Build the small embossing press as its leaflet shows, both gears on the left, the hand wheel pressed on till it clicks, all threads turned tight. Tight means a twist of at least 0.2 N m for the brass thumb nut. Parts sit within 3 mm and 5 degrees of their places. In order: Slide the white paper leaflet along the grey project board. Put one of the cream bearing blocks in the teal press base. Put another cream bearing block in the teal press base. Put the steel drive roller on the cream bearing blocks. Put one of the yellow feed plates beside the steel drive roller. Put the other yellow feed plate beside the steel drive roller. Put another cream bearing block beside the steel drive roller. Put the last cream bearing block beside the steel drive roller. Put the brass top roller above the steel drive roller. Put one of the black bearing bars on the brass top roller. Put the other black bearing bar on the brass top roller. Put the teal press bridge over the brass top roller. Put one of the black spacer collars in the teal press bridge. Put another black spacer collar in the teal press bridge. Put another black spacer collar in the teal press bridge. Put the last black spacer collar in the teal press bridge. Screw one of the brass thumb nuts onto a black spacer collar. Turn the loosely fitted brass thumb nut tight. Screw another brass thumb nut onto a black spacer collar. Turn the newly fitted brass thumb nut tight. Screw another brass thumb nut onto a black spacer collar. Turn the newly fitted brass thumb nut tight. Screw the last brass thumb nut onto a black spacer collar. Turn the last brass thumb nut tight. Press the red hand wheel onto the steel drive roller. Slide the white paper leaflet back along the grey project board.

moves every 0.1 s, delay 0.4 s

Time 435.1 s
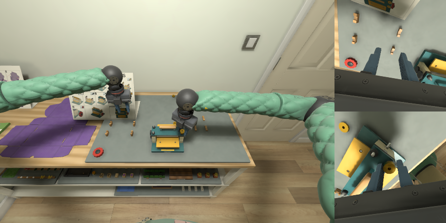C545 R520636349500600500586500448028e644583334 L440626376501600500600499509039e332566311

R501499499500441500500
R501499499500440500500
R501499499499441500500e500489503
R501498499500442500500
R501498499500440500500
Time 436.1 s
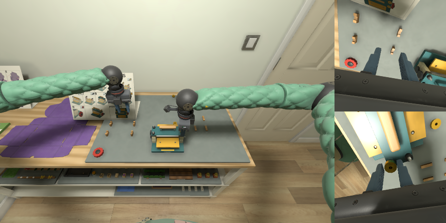C545 R520636349501600500500500600028e644570337 L440626376501600500600499509039e332566311

R501499499500441500500
R501499499500440500500e497490503
R501498499499441500500
R501498499500440500500
R500499499500440500500
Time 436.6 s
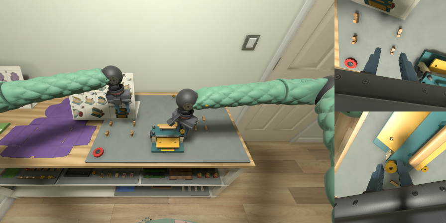C545 R520637349500600500414500551028e644564339 L440626376501600500600499509039e332566311

R501499498500440500500e497489503
R501499499500441500500
R501498499500441500500
R501499499499465500482
R501498499500511500500
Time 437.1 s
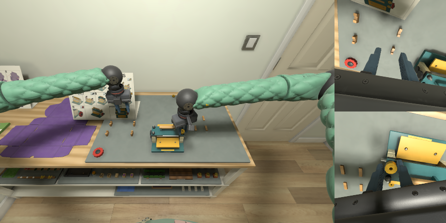C545 R520636349500600500413500451028e643559340 L440626376501600500600499509039e332566311

R501499499500545500500e499508500
R501499499500557500500
R501499499500559500500
R501499499500559500500e500512499
R501499499501559500500
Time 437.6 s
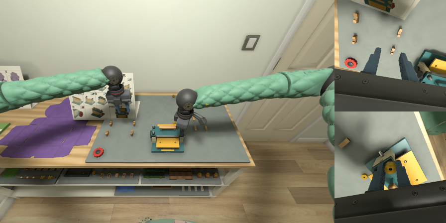C545 R520637349500600500458500409022e643556340 L440627376501600500600499509039e332566311

R501499499501559500500
R502499500500560500500e502511498
R502499499500560500500
R503499499500559500500
R503499499501560499500
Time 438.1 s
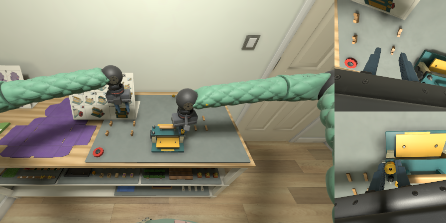C545 R519636349500600500401500489022e643560339 L440626376501600500600499509039e332565311

R503499499500559499500e500511499
R503499499500560499500
R503499499500560500500
R504499498500559499500
R504499498500560499500e500513498
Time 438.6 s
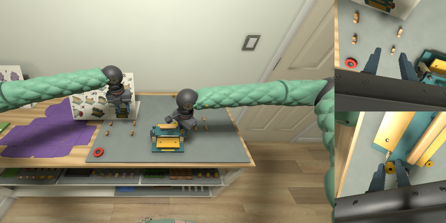C545 R519636349500600500441500581022e644567338 L440626376501600500600499509039e332566311

R504499498500558499500e499510499
R504499497500560499500e498510499
R503499497500560499500
R503499497499559499500
R503499496499558500500
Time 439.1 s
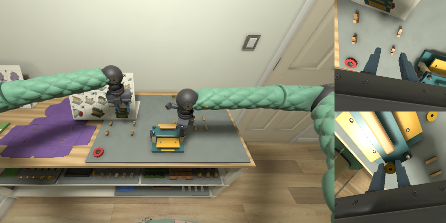C545 R519636349499600500540500591022e645573336 L440626376501600500600499509039e332565311

R503499496499559500500e499513497
R503499496499559500500e497511498
R502499496499558500500
R502499496499559500500
R502499496499560500500
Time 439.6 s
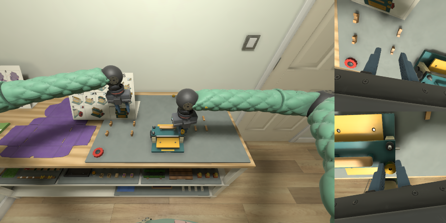C545 R519636349500600501599500510022e645579335 L440626376501600500600499509039e332565310

R501499497499552500500e497513498
R501499497499531500500
R501499497499512500500
hold
hold
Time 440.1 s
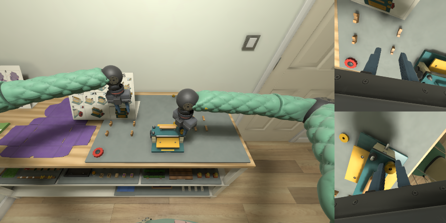C545 R520636349500600501558500419022e645586333 L440626376501600500600499509039e332565310

R501499499500500500500
hold
hold
hold
R501499498499478500510
R501499498499457500506
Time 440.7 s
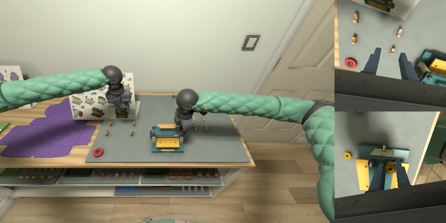C545 R520636349500600501533500406022e644587333 L440626376501600500600499509039e332565311

R501499498500445500500e500487504
R501498498500443500500
R501498499500441500500
R500498499500441500500e500489504
R501498499500440500500
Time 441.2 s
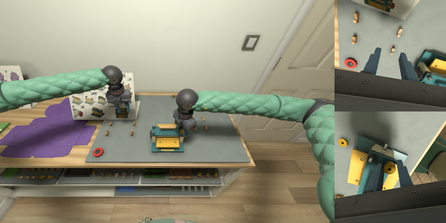C545 R520637349500600500566500425028e644586333 L440626376501600500600499509039e332566311

R501499498500441500500e500487504
R501499499500441501500
R501498499500442501500
R501498499500441500500e500488503
R501499499500441500500
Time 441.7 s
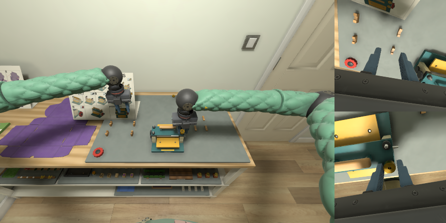C545 R520636349501600500598499520028e644579335 L440626376501600500600499509039e332566311

R501499499500441500500
R501499499500442500500e499489503
R500499499500441500500
R500498499500441500500
R501499498499440500500e499490503
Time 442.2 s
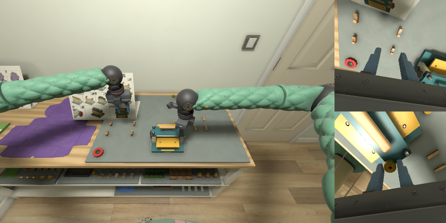C545 R520637349500600500532500595028e645572337 L440626376501600500600499509039e332566311

R501498499500442500500
R501498500500440500500
R501499499500440500500e497491503
R501499499500441500500
R500499498500441500500
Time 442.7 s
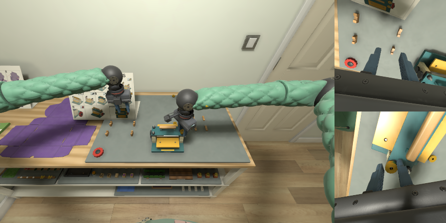C545 R520636349500600500434500575028e644566338 L440626376501600500600499509039e332565311

R501498499500440500500e496491503
R501498499500441500500
R501499499500440500500e497489503
R501499499500441500500
R501499499500440500500
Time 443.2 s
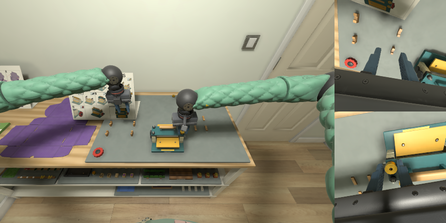C545 R519636349500600500402500481028e643561339 L440626376501600500600499509039e332566311

R501499499500467500482
R501498499500510500500e498502501
R501499499500545500500
R501499499500558500500
R501499499500560500500e499510500
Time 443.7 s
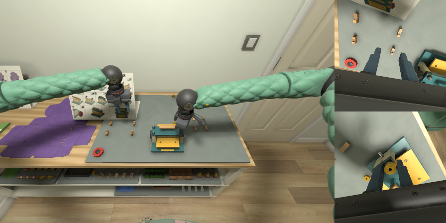C545 R520636349500600500466500406028e643556340 L440626376501600500600499509039e332565311

R501499499500559500500
R501499499500560500500
R501499499500560500500
R502499500500559500500e501512498
R502499500500559500500
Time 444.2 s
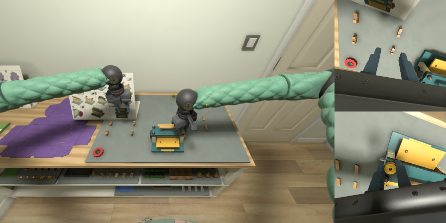C545 R520636349500600500409500459023e643558340 L440626376501600500600499509039e332565311

R502499499500559500500
R503499499500559500500e500512498
R503499499500560499500
R503499499500560499500
R503499499500560499500e499512499
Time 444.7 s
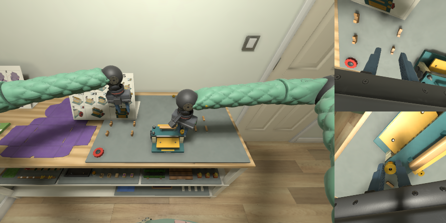C545 R519637349500600500419500559023e644565339 L440626376501600500600499509039e332566311

R504499498500559499500
R504499498500560499500
R504499498500560499500e499513498
R503499497500560499500e500513498
R503499497500560499500
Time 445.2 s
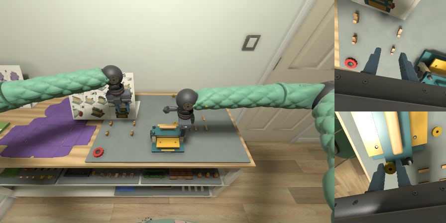C545 R519636349500600500510500600023e645570337 L440626376501600500600499509039e332565311

R503499497500559499500e500513498
R503499497500559500500
R503499497500560500500
R502499497499553500500e498512498
R501499499500495500500
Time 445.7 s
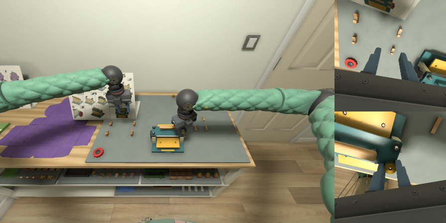C545 R519637349500600500591500541023e645576335 L440626376501600500600499509039e332565310

hold
hold
hold
hold
R502499501500501500500
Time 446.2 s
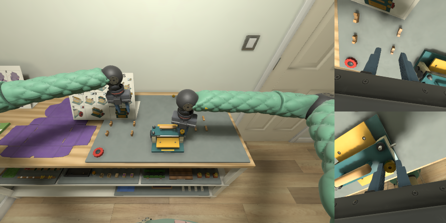C545 R519637349499600500599501488023e645581335 L440626376501600500600499509039e332566311

R502499501500504500500
R502499501501505500500
R501499500501505500500
hold
R501499500
hold
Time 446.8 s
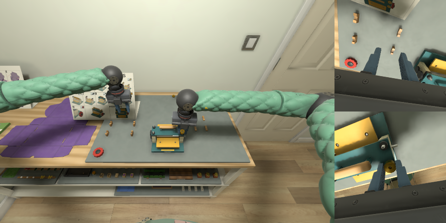C545 R519637349499600500600501491023e645580335 L440626377501600500600499509039e332566311

hold
R501499500500501500500
R501499500500503500500
R501499500501504500500
R501499500501504500500
hold
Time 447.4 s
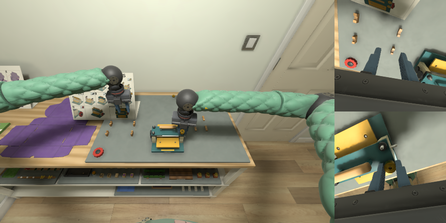C545 R519637349499600500599501486023e645581335 L440626376501600500600499509039e332566311

hold
R501499499500501500500
R501499499500503500500
R501499499500504500500
R501499499500504500500
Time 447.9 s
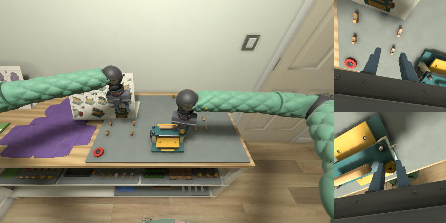C545 R519637349500600501598500481022e644581335 L440626376501600500600499509039e332566311

hold
hold
R501499499500502500500
R501499499500503500500
R501499499500504500500
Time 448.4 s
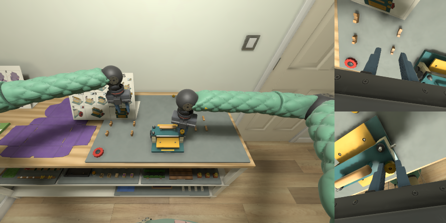C545 R519637349500600501597500475022e644581335 L440626376501600500600499509039e332566311

R501499499500504500500
hold
hold
R501499499501502500500
R501499499501503500500
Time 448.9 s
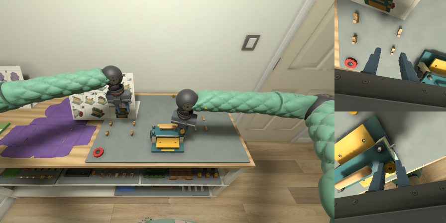C545 R519637349500600500596500472022e644582335 L440626376501600500600499509039e332566311

R501499499500503500500
R501499499500503501500
hold
hold
R502499499500478500510
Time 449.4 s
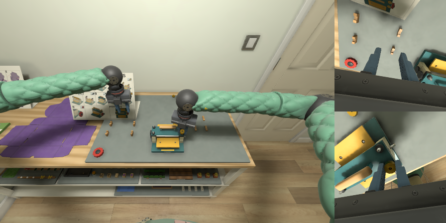C545 R519637349500600501595500469022e644582335 L440626376501600500600499509039e332566311

R502499500500455499506
R502499500500443499500e498486505
R502499500500442500500
R501498499500441500500
R501499498500444500482e499489503
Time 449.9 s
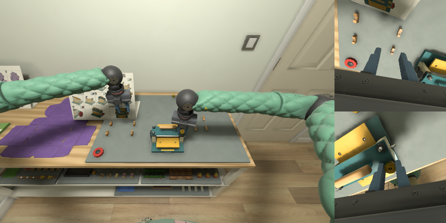C545 R519637349500600501599500487022e645582335 L440626376501600500600499509039e332566311

R501498499500475500500
R503499500500518500500
R503499500500549500500
R503499500500559500500e499513498
R502499500500560500500
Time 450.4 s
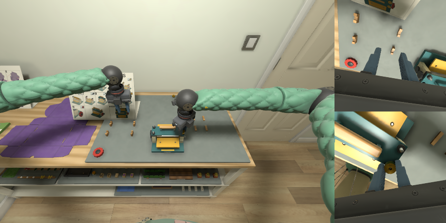C545 R519637349500600501566500575022e645575336 L440626376501600500600499509039e332566311

R502499500500560500500
R502499500500561500500e499514497
R502499500500562500500
R502499499500555500500
R502499499500542500500
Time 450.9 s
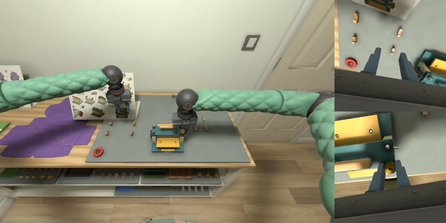C545 R520637349500600500600500502022e645579335 L440626376501600500600499509039e332565311

R501499499500529500500
R501499499500522500500e498504500
R500499499500520500500
R501499499500521500500
R501499499500495500500
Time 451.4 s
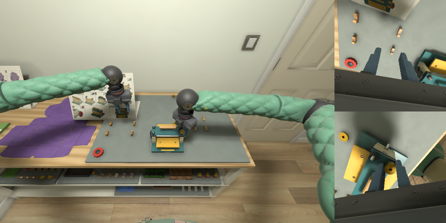C545 R520637349500600500565500424022e645586333 L440626376501600500600499509039e332566311

hold
hold
hold
hold
R500499499500502500500
